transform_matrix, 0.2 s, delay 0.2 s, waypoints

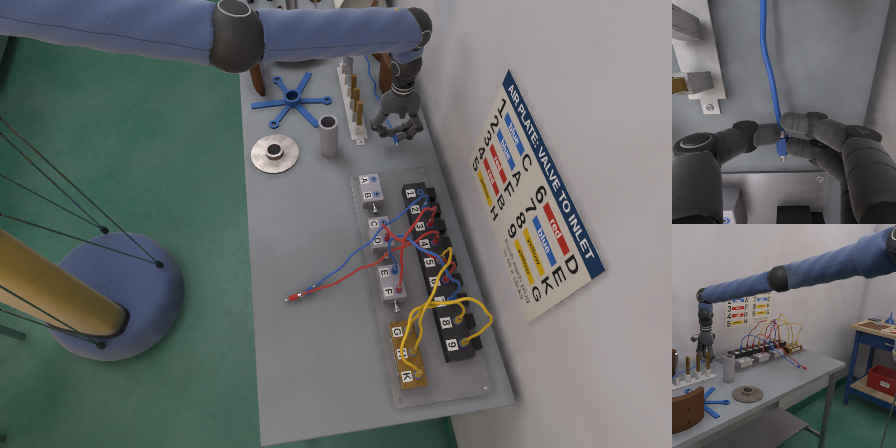R 456 -1084 37, -3 -1 -100, 26 -97 0, 2, tips 0 -15 159, 15 5 161, -15 13 160. Base. Camera -394 -1092 1041, 46 11 -88, 20 -98 -1
matrix: 0.965 0.260 -0.026 0.456 0.260 -0.966 -0.007 -1.084 -0.027 0.000 -1.000 0.037; gripper: 0.002; thumb: 0.000 -0.015 0.159; index: 0.015 0.005 0.161; middle: -0.015 0.013 0.160
base: 0.000 0.000 0.000

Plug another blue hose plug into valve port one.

matrix: 0.966 0.256 -0.021 0.448 0.256 -0.967 0.003 -1.085 -0.019 -0.009 -1.000 0.071; gripper: 0.000; thumb: 0.000 -0.006 0.154; index: 0.015 -0.003 0.156; middle: -0.015 0.005 0.156
base: 0.000 0.000 0.001
